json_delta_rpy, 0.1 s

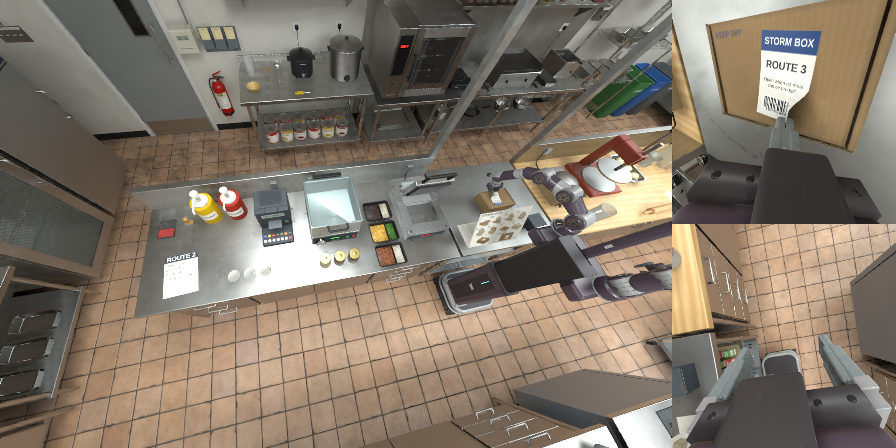R 391 -168 354, 42 0 -91, 0 -100 -1, 94. L 30 647 108, 45 -5 -89, -88 12 -45, 0. Base. Camera -1502 -84 1540, 14 42 -90, 98 -20 6

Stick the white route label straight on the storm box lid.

{"left": {"position": {"x": 3.1, "y": -0.2, "z": 5.0}}}
